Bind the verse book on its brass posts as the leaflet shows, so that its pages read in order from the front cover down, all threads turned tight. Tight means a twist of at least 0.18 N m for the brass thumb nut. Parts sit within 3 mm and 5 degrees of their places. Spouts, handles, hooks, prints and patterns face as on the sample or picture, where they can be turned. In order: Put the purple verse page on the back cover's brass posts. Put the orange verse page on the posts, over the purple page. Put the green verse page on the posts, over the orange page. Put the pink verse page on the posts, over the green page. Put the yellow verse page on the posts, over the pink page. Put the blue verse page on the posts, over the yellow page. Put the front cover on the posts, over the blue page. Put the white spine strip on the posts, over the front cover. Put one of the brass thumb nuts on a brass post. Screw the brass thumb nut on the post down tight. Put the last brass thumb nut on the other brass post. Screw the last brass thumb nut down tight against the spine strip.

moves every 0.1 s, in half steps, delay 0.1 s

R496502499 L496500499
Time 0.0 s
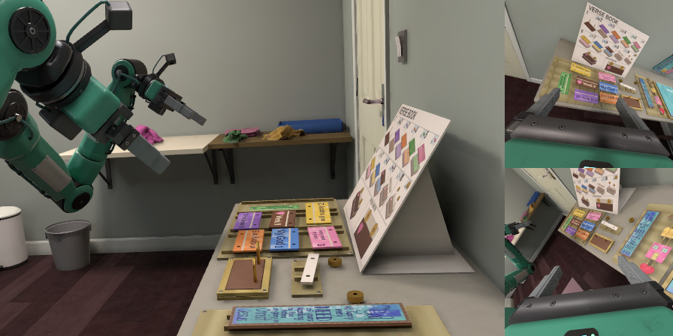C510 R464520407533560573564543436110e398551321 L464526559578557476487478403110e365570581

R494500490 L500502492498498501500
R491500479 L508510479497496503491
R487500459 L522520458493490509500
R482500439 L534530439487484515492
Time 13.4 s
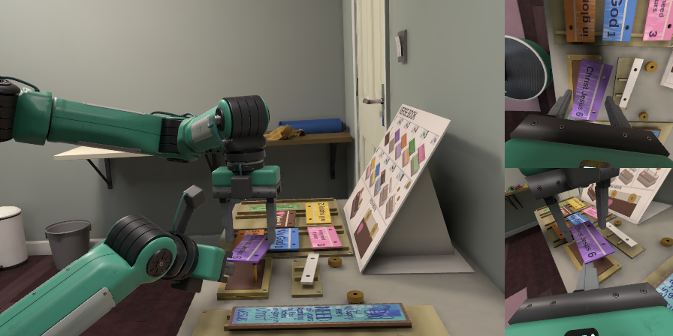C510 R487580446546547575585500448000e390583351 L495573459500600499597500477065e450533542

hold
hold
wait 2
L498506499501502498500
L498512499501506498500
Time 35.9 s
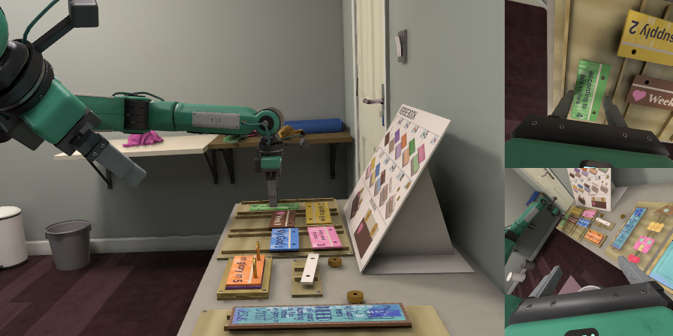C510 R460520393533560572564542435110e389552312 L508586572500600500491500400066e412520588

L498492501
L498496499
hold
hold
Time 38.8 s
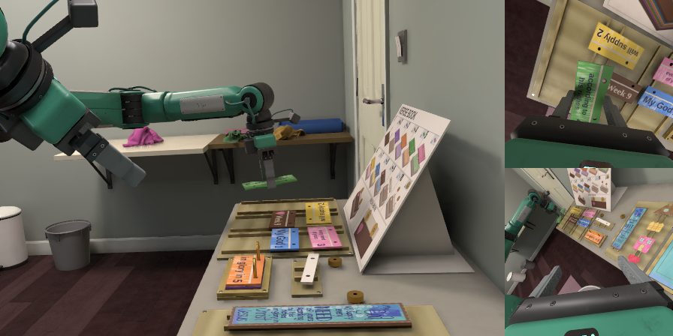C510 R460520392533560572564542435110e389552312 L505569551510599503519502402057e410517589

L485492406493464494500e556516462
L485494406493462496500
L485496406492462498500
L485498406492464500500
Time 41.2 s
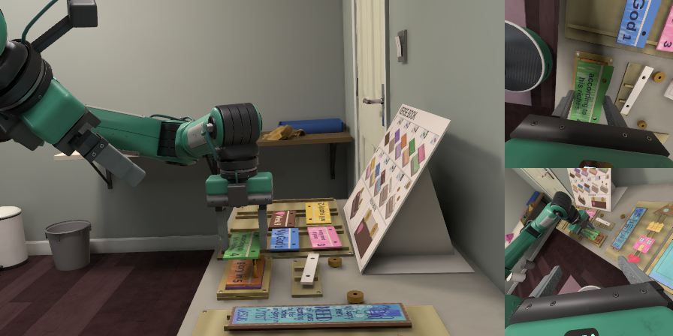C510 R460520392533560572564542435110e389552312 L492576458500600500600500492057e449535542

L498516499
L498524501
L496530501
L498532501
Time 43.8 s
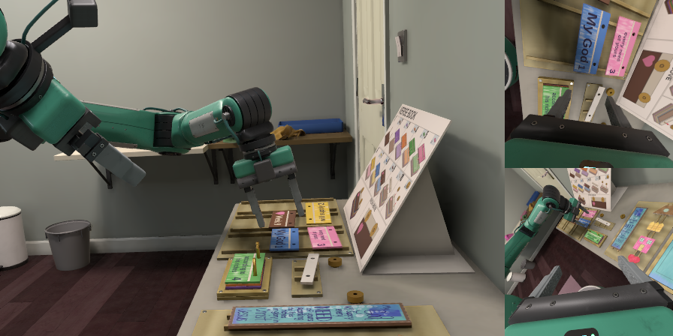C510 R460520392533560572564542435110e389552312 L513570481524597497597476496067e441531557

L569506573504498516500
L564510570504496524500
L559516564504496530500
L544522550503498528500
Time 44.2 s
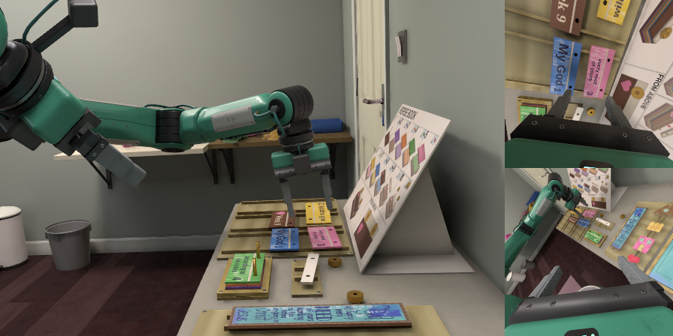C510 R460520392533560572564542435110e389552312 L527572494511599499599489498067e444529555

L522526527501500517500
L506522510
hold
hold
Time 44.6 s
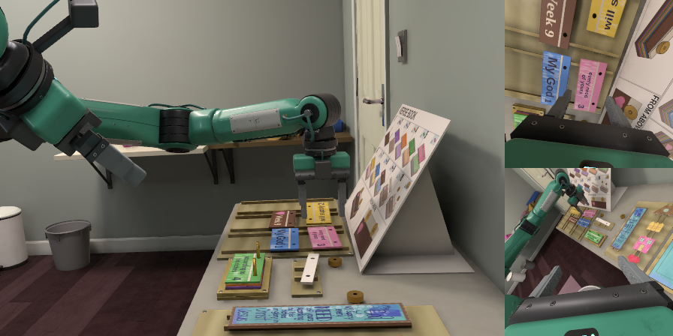C510 R460520392533560572564542435110e389552312 L532576500500600500600500498067e448528548

hold
hold
hold
L496510499
L496522499
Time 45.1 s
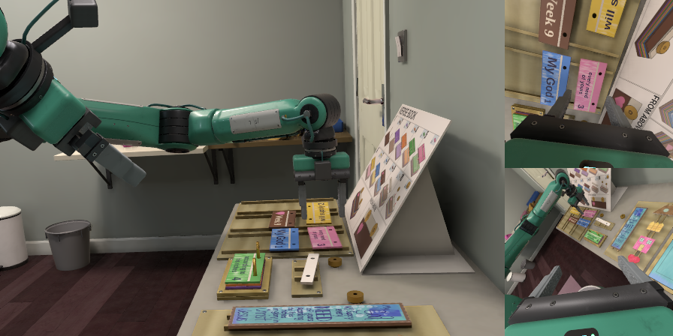C510 R460520392533560572564542435110e389552312 L532577500500600500600500498067e448528548

L496538499
L496548499
L496544499
L498530499
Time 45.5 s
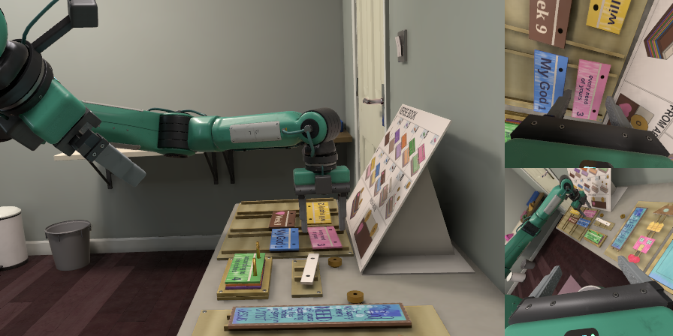C510 R460520392533560572564542435110e389552312 L532585500500600500600500498067e447531548

L496516501
L496508501
hold
hold
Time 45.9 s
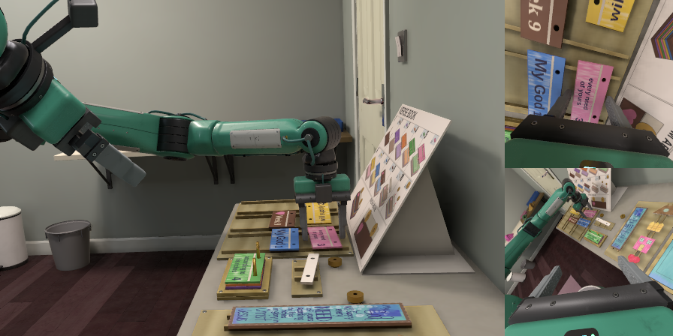C510 R460520392533560572564542435110e389552312 L532588500500600500600500498067e447533548

L496500499499500502489
hold
hold
hold
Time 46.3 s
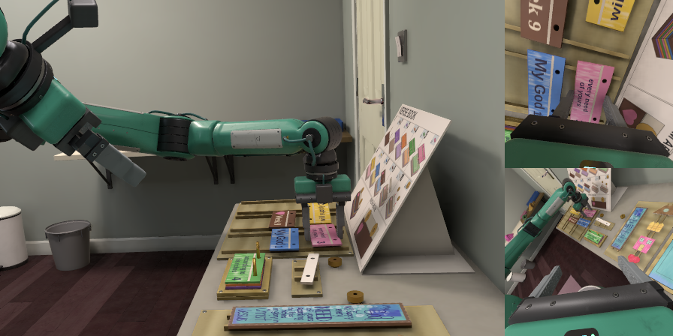C510 R460520392533560572564542435110e389552312 L532588500499600500600501498056e447533547

hold
hold
L498484499
L496466499499500498500
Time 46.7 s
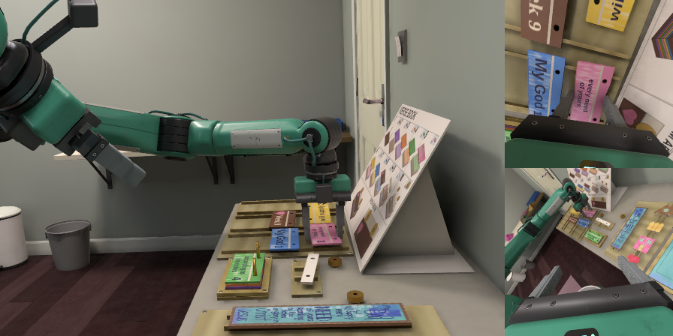C510 R460520392533560572564542435110e389552312 L532587500499600500600501498056e447532547

L490440493500500494500
L478426481501500490500
L461434460500502479500
L441458442498502470500e491500516
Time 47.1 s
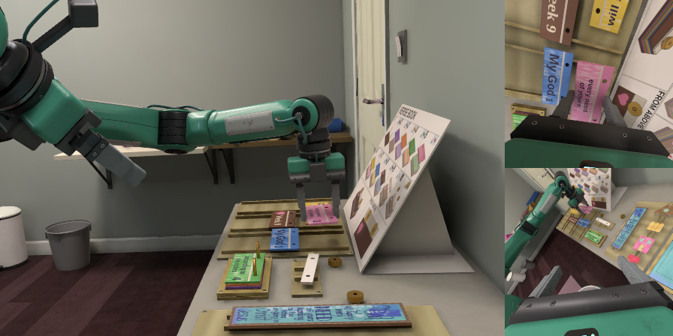C510 R460520392533560573564542436110e389552312 L528573496508600500600492497056e445528553

L428478430496502470500
L425490425494502478500
L426498423494504490500
L426502423498504501500
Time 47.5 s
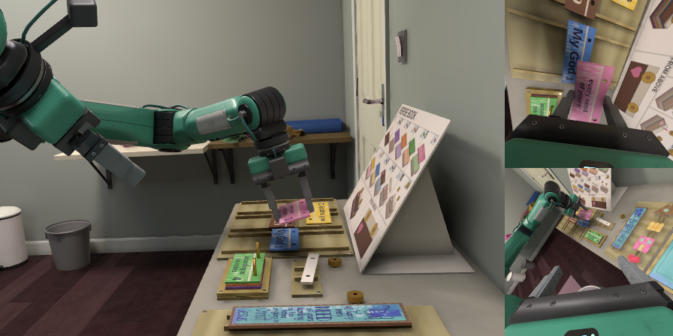C510 R460520392533560572564542435110e389552312 L515570482525597497597475496056e441529558

L424506423500504515500
L426510423502502523500
L431516429505502528500
L437520437506502531500
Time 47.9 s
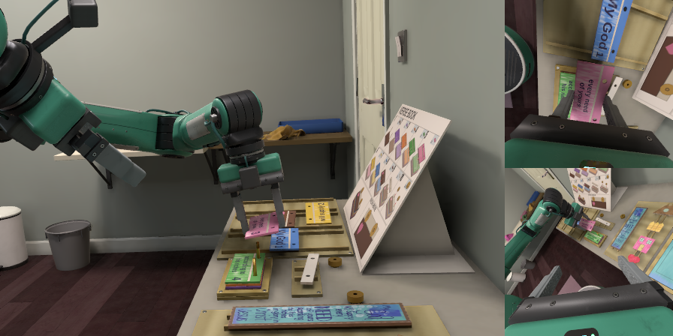C510 R460520392533560572564542435110e389552312 L497572464511599498599489494056e446533548

L457524459504502522500
L478526481503502511500
L491518495
hold
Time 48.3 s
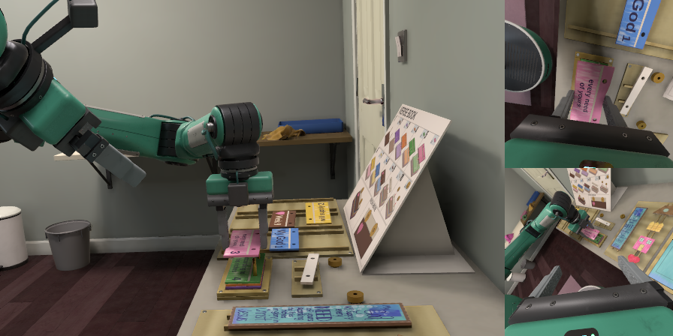C510 R460520392533560572564542436110e389552312 L492576459500600501600500493056e449535543

hold
hold
L498504501
L498506501
L498510501
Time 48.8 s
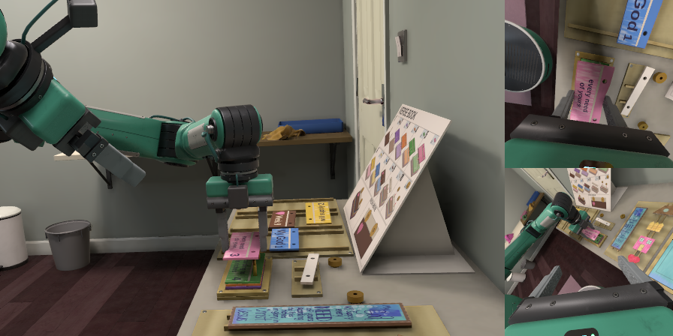C510 R460520392533560572564542435110e389552312 L492577458500600500600500493056e449536542

L498514501
L498518501
L498522499
L498526499
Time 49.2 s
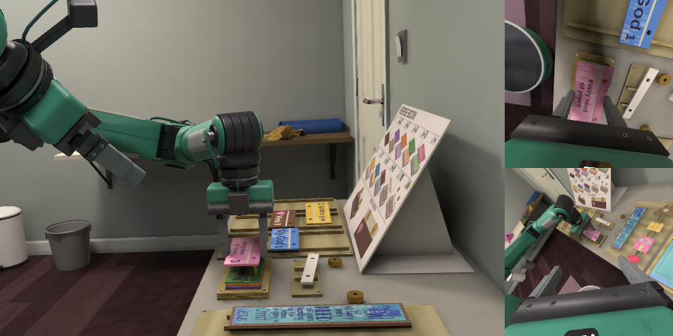C510 R460520392533560572564542435110e389552312 L492580459500600500600500493056e448537542

L498524499
L496514499
L496506499
hold
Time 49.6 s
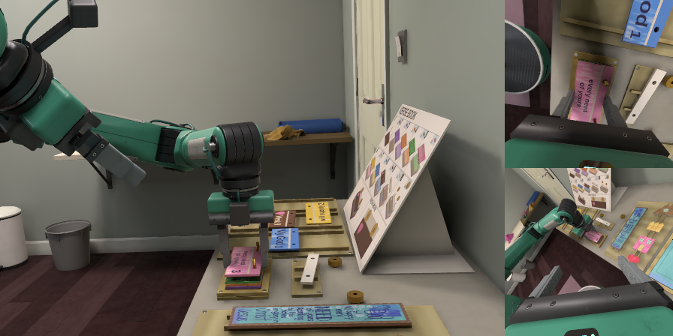C510 R460520392533560572564542435110e389552312 L492584458500600500600500492056e448539542

L498500501
hold
hold
L498500499500500500510
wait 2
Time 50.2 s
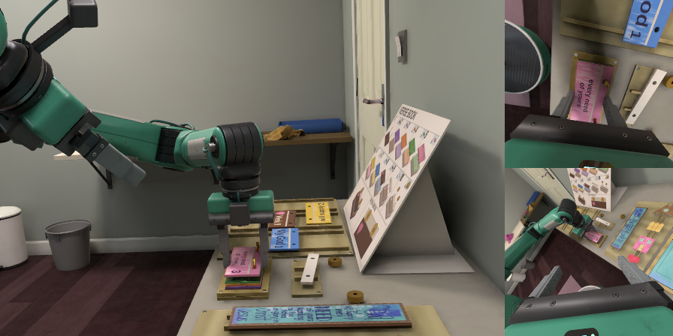C510 R460520392533560572564542435110e389552312 L492584459500600500600500493056e448539542

hold
hold
L498488501
L498472501
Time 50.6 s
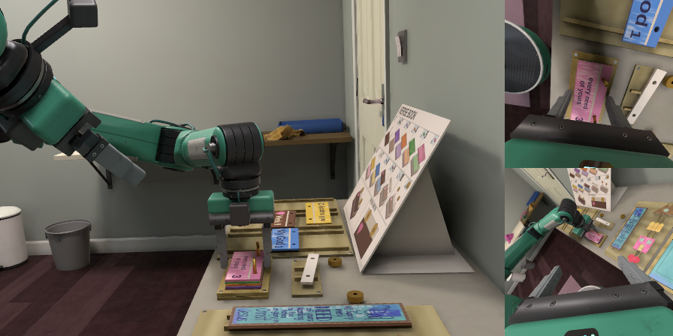C510 R460520392533560572564542435110e389552312 L492583459500600500600500492066e448538542

L503452513498512493500
L510438530496532486500
L523444552498552479500
L531468569502568471500
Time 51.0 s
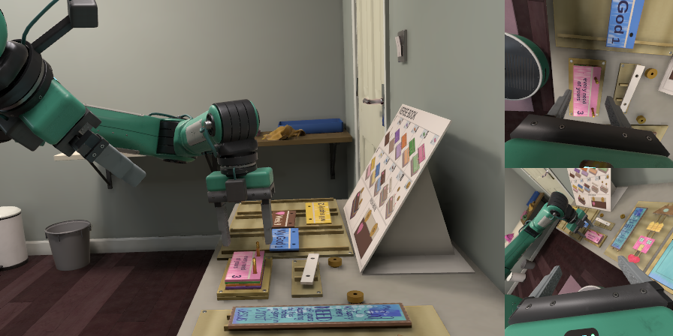C510 R460520392533560573564542436110e389552312 L494573463507600498597493477066e447534546

L533484576509574469500e475474553
L535490576515576469500
L535490576520576472500
L535494576525576478500
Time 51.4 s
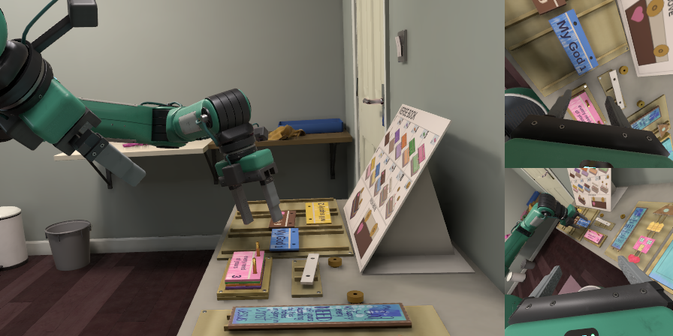C510 R460520392533560572564542436110e389552312 L502570479527596496567478429066e440527561

L533494576528574483500
L533496576530572488500
L533498576533572493500
L533498574534574497500
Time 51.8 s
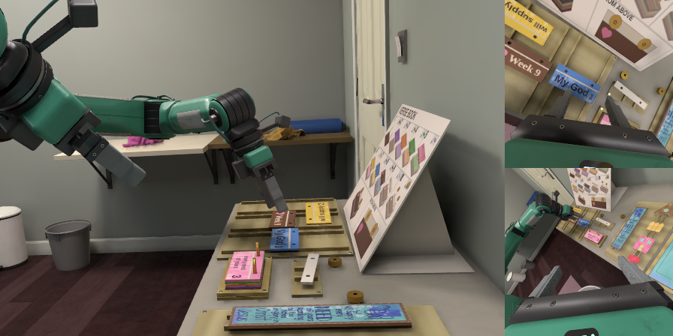C510 R460520392533560572564542435110e389552312 L509569495536593498517491402066e432523572

L535498574535572500500
L535500576535572500500
L533502576534572503500
L533504576531574509500e516490486
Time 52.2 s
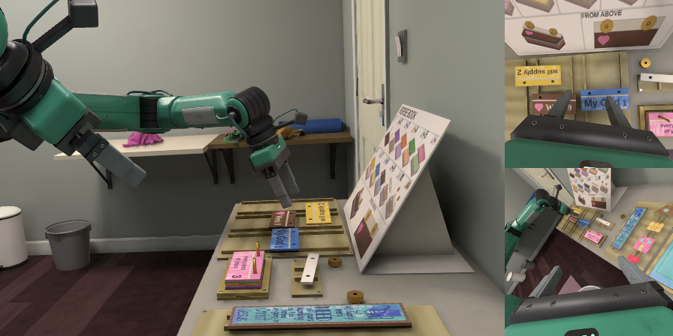C510 R460520392533560572564542435110e389552312 L518569514536593503459519411066e427519577

L533506574529574514500
L533506574526574518500
L531508573522576525500
L531508573517578530500
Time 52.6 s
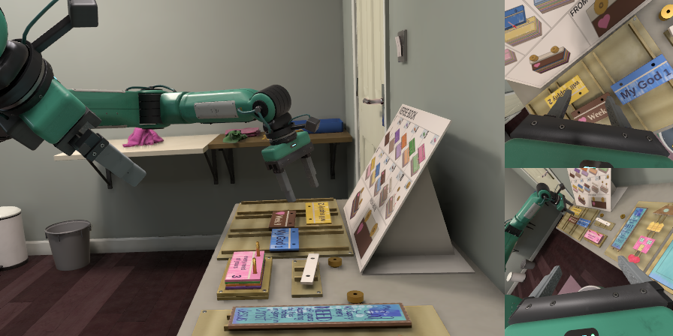C510 R460520393533560572564542435110e389552312 L525570528527596504420524445066e427517577

L532512571510578532500
L531516569505576533500
L521520552501558525500
L508524529500534515500
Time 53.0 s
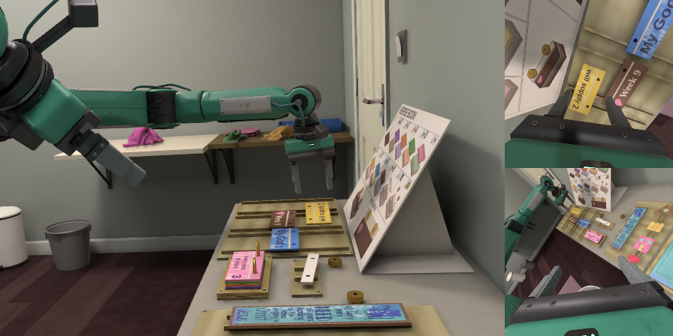C510 R460520393533560572564542435110e389552312 L533573543504600501400504497066e435516570

L499520512500516506500
hold
hold
hold
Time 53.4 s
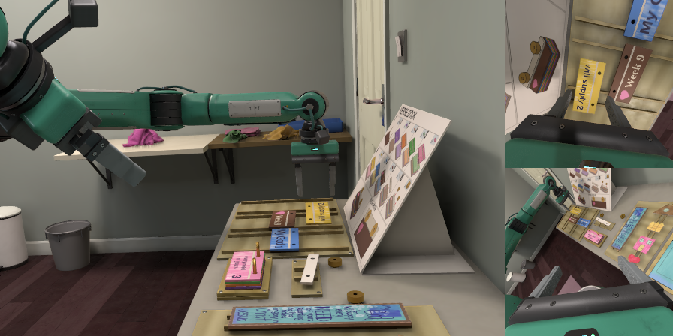C510 R460520393533560572564542435110e389552312 L534576546500600500400500507066e438517566

hold
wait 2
L499498498
hold
hold
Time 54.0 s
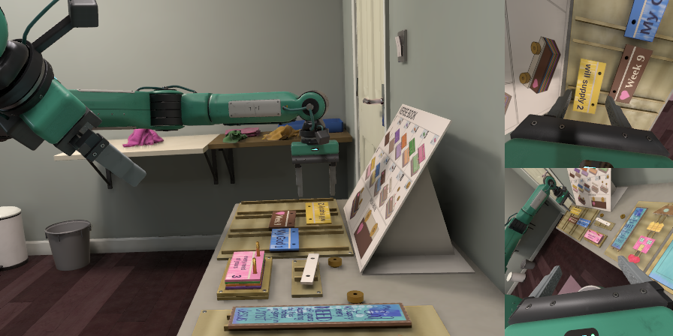C510 R460520393533560572564542435110e389552312 L534576546500600500400500507066e438517565

hold
L494508498504500499500
L494518498509500498500
L497536497515502498500
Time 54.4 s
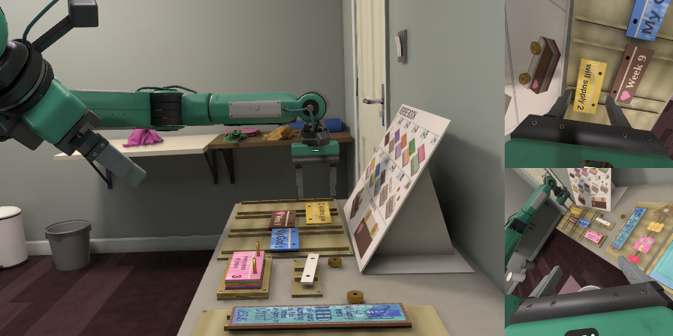C510 R460520393533560572564542435110e389552312 L534578546500600503400500507066e438517565

L496548499517502499500
L496546499513500499500
L496534501
L496518501
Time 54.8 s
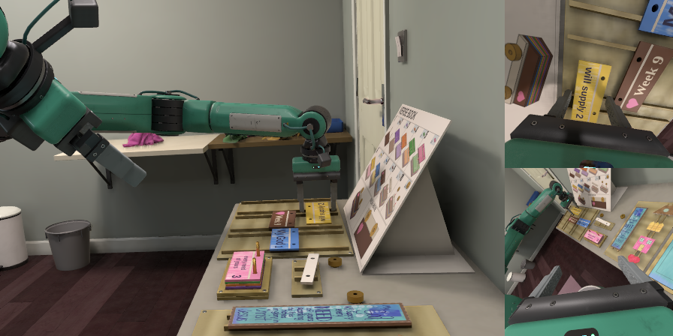C510 R460520393533560572564542435110e389552312 L534587546501599512400500508066e439520563

L496506501
hold
L496500499500500500490
hold
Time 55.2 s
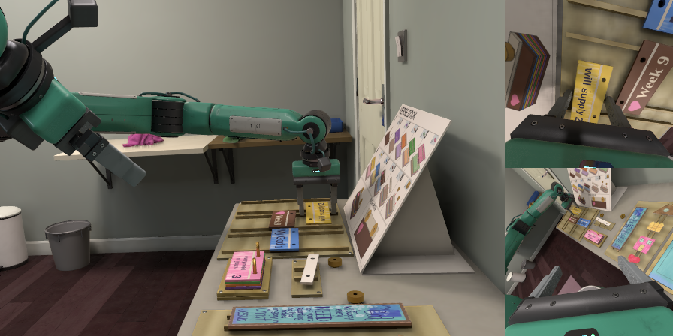C510 R460520393533560572564542435110e389552312 L534588546501599512400500508066e439521563

hold
hold
hold
hold
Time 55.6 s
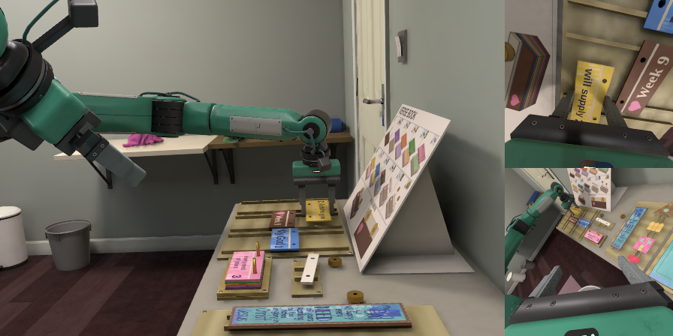C510 R460520393533560572564542435110e389552312 L534588546501599512400500508057e439521563

L496484499
L495462496501498498500
L489432487498488491500
L481416470497472482500
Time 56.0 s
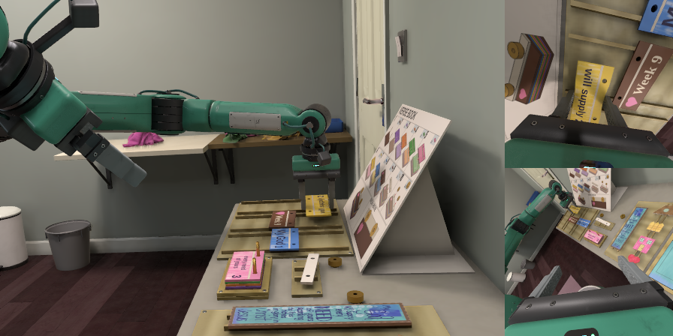C510 R460520393533560572564542435110e389552312 L534582546502599512400501506057e439519564

L472434451491450473500
L465462432485432465500
L461482425481424464500
L462488421476424466500
